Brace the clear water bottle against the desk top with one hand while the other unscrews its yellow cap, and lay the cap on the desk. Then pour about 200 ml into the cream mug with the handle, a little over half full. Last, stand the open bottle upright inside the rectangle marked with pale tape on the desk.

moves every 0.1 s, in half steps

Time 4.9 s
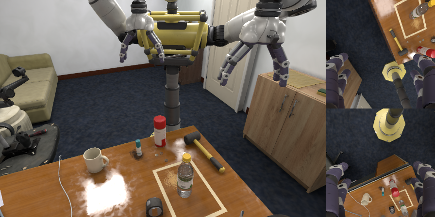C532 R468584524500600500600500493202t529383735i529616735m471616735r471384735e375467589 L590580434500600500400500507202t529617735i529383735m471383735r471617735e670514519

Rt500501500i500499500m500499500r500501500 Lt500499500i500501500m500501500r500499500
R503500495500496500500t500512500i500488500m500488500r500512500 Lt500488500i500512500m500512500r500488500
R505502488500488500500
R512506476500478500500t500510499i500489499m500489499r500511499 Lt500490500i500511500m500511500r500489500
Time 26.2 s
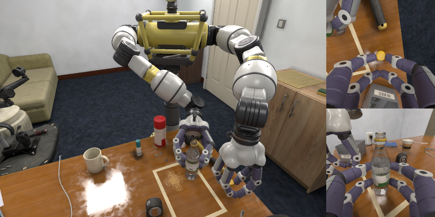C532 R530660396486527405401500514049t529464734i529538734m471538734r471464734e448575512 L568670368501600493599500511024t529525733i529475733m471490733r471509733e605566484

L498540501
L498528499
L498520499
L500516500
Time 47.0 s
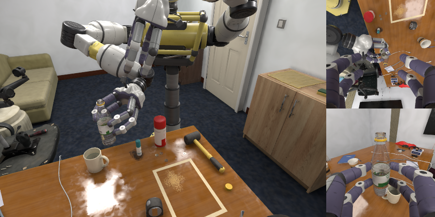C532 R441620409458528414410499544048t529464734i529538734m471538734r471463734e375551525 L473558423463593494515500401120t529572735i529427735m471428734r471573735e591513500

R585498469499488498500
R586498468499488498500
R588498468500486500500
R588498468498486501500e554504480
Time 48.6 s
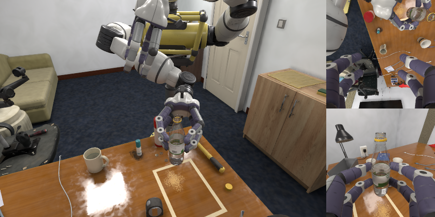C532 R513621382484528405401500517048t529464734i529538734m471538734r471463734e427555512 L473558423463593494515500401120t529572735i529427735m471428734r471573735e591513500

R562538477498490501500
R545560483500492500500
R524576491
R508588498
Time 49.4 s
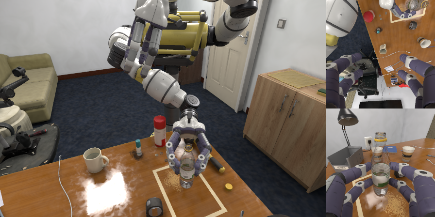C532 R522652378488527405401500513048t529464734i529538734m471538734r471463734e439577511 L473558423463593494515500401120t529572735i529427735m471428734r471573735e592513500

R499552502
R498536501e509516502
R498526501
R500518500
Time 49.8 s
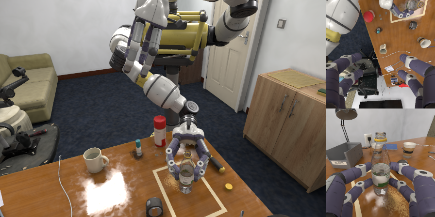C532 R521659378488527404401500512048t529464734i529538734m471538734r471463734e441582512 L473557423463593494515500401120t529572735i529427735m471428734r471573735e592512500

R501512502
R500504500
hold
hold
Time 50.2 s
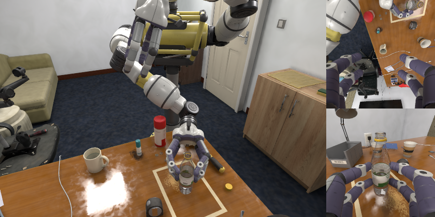C532 R522660378488527405401500512048t529464734i529538734m471538734r471463734e441583512 L473557423463593494515500401120t529572735i529427735m471428734r471573735e592512500

Rt500510497i500486496m500486496r500513496
Rt500502499i500497499m500497499r500503499
Rt500498500i500501500m500501500r500499500
Rt500497500i500503500m500503500r500497500
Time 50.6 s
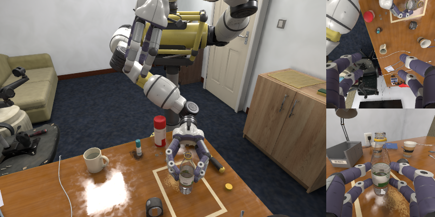C532 R522660378488527405401500512053t529461734i529540734m471540734r471461734e441583512 L473558423463593494515500401120t529572735i529427735m471428734r471573735e592512500

Rt500494500i500506500m500506500r500494500
Rt500480500i500520500m500520500r500480500
Rt500479500i500518500m500520500r500479500
Rt500487500i500512500m500512500r500487500
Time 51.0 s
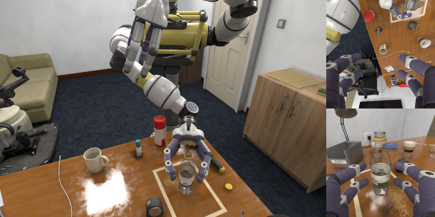C532 R522660378488528405401500512090t529441734i529557734m471558734r471443734e441583512 L473558423463593494515500401120t529572735i529427735m471428734r471573735e592512500

Rt500498500i500503500
Rt500502500m500499500
hold
hold
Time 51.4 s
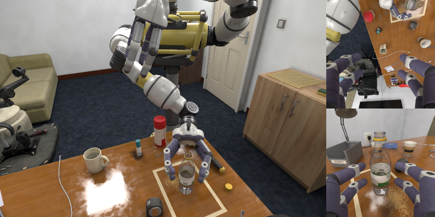C532 R521660378488528405401500512091t529442734i529558734m471559734r471441734e441583512 L473558423463593494515500401120t529572735i529427735m471428734r471573735e592512500

hold
hold
hold
hold
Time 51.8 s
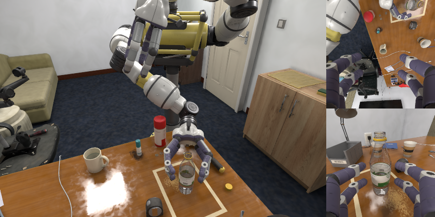C532 R521660378488528405401500512091t529442734i529558734m471558734r471441734e441583512 L473558423463593494515500401120t529572735i529427735m471428734r471573735e592512500

R501498502
R501492510
R502484522
R504472536
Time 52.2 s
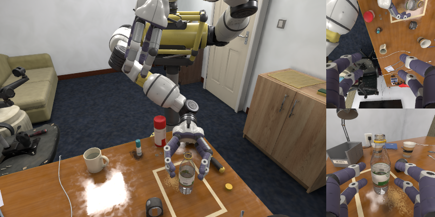C532 R522658382489527404401500512091t529442734i529558734m471558734r471441734e440581512 L473558423463593494515500401120t529572735i529427735m471428734r471573735e592512500

R506462548
R506454555
R508450554
R507444552
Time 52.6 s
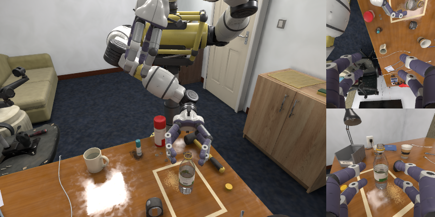C532 R523648393489527404401500511091t529442734i529558734m471558734r471441734e435573511 L473558423463593494515500401120t529572735i529427735m471428734r471573735e592512500

R505442546
R506444542
R504450536
R502462529
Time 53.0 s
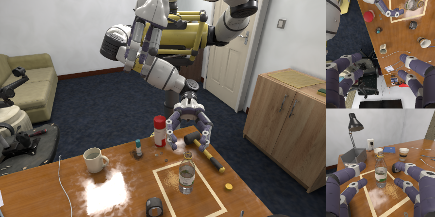C532 R524637402489528404401500511091t529442734i529558734m471558734r471441734e431564511 L473558423463593494515500401120t529572735i529427735m471428734r471573735e592512500

R501474518
hold
hold
R502500499
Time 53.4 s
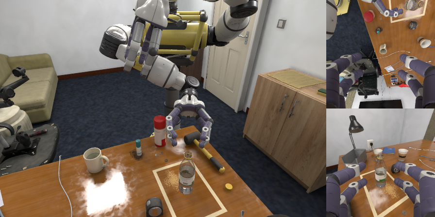C532 R524635403489528405401500512091t529442734i529558734m471558734r471441734e431562511 L473558423463593494515500401120t529572735i529427735m471428734r471573735e592512500

hold
R500498500
hold
R498500499
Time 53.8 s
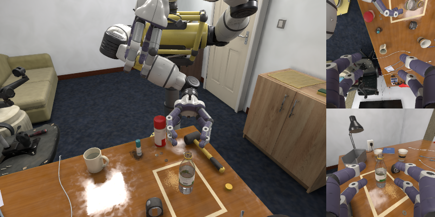C532 R525635403488528405401500512091t529442734i529558734m471558734r471441734e431562511 L473558423463593494515500401120t529572735i529427735m471428734r471573735e592512500

hold
hold
hold
hold
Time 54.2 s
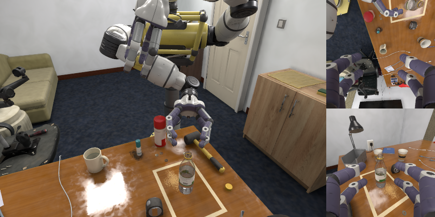C532 R524635403488528405401500512091t529442734i529558734m471558734r471441734e431562511 L473558423463593494515500401120t529572735i529427735m471428734r471573735e592512500

hold
hold
hold
hold
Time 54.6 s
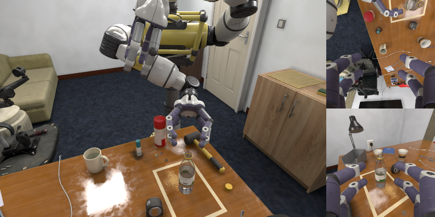C532 R524635403488528405401500512091t529442734i529558734m471558734r471441734e431562511 L473558423463593494515500401120t529572735i529427735m471428734r471573735e592512500

hold
hold
hold
hold
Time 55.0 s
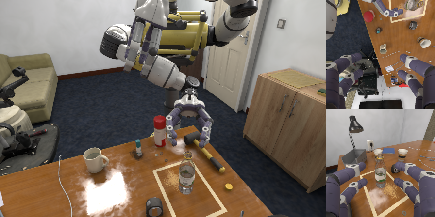C532 R524635403488528405401500512091t529442734i529558734m471558734r471441734e431562511 L473558423463593494515500401120t529572735i529427735m471428734r471573735e592512500

hold
hold
hold
hold
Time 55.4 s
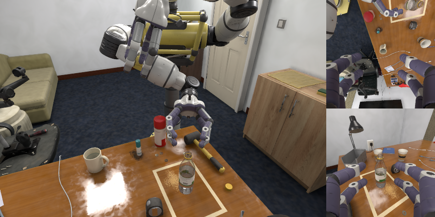C532 R524635403488528405401500512091t529442734i529558734m471558734r471441734e431562511 L473558423463593494515500401120t529572735i529427735m471428734r471573735e592512500

done
